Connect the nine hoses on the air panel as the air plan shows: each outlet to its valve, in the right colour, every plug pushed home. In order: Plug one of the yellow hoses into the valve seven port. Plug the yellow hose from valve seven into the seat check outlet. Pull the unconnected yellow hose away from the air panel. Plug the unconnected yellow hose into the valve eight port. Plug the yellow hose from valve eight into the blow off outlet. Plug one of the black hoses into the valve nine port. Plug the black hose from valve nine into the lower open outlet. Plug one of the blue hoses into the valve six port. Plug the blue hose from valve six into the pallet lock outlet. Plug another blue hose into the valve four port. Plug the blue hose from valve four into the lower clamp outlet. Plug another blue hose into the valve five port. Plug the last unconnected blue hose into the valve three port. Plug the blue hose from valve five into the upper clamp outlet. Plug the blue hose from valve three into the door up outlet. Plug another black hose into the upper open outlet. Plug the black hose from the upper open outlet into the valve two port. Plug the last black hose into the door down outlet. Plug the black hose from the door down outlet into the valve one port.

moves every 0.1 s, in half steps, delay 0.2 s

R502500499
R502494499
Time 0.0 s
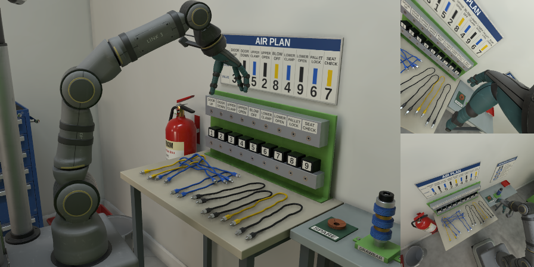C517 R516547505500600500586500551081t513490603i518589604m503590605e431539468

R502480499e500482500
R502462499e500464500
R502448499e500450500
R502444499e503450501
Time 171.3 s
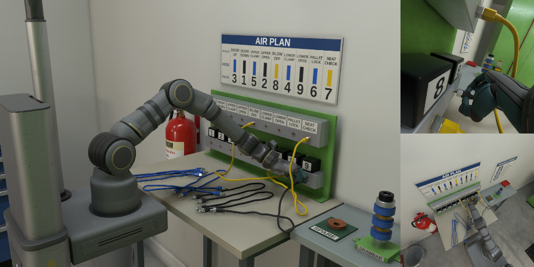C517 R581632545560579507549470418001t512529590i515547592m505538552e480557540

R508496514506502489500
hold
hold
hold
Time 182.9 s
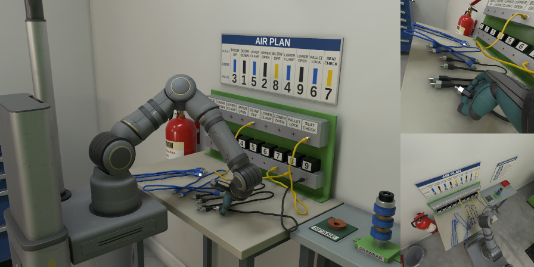C517 R515647525463593508518499598004t515529591i515554592m505537562e484554531

Rt501509494i502488494m500500499
Rt503518488i504480488m500500497
Rt504522484i505477484
Rm500500497
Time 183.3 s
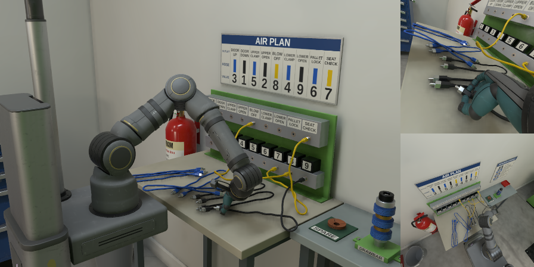C517 R515647526463593507518499598000t515531589i515552590m505537561e484554531

Rm500500497
Rt503520486
Rt503520486i505478485m500500497
Rt503521485
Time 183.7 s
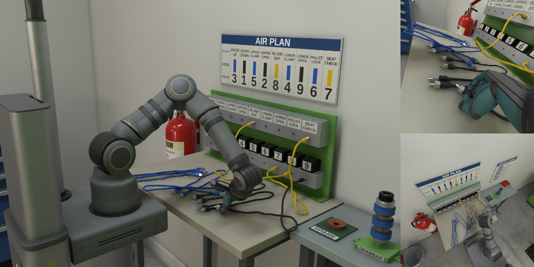C517 R515647526463593507518499598000t515533588i515551590m505537557e484554531

hold
Rm500500498
R499500498
R499496498
R499490498
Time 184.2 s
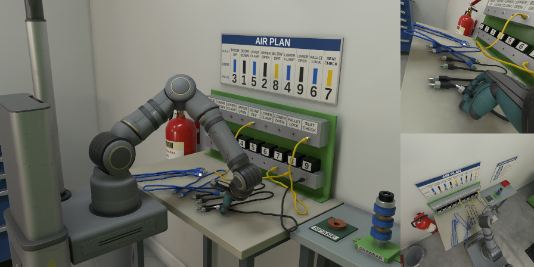C517 R515647526463593507518499598000t515533589i515552590m505537555e484554531

R499482498
R500472500
R500464500
R503452501
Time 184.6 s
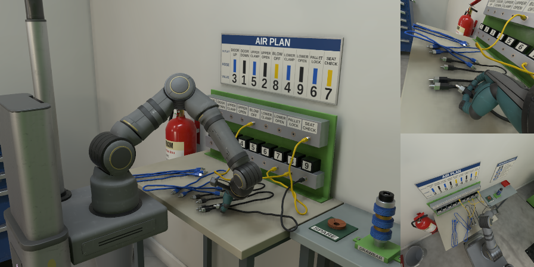C517 R515646525463593507518500598000t515533589i515552590m505537554e483553531

R502442499
R503422503
R504400505502500499500
R508386510508502499500
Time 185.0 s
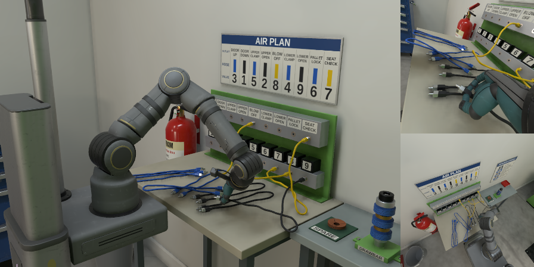C517 R515638525463593507518500598000t515533589i515551590m505537553e479548530

R511382511514506498500
R517388515524510496500
R523396519534514494500
R528408525541520494500
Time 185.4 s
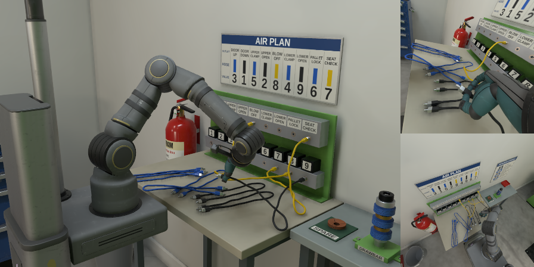C517 R516618527464593511520496598000t515533589i515551591m505537553e470539526

R533420532544524492500
R534436535540538492500e474482479
R532452534533554491500
R530464535522568491500
